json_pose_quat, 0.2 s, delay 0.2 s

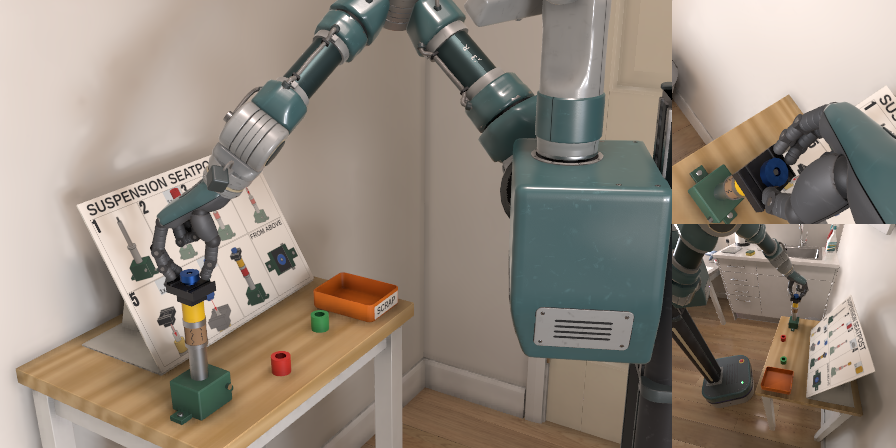R 555 -69 980, 0 -1 -100, 100 -1 0, 32, tips 15 23 124, 23 73 125, 6 69 125, -10 41 57, -22 40 52. Base. Camera 134 980 1469, 18 -92 -36, -98 -18 -3
{"arm": {"position": [0.555, -0.069, 0.980], "rotation": [0.004, 0.712, 0.702, -0.003], "gripper": 0.032, "thumb": [0.015, 0.023, 0.124], "index": [0.023, 0.073, 0.125], "middle": [0.006, 0.069, 0.125], "ring": [-0.010, 0.041, 0.057], "little": [-0.022, 0.040, 0.052]}, "base": [0.000, 0.000, 0.000]}

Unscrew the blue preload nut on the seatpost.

{"arm": {"position": [0.556, -0.069, 0.979], "rotation": [0.003, 0.946, 0.325, -0.001], "gripper": 0.034, "thumb": [0.015, 0.022, 0.125], "index": [0.023, 0.072, 0.125], "middle": [0.006, 0.070, 0.125], "ring": [-0.010, 0.041, 0.061], "little": [-0.022, 0.040, 0.057]}, "base": [-0.001, 0.000, 0.001]}
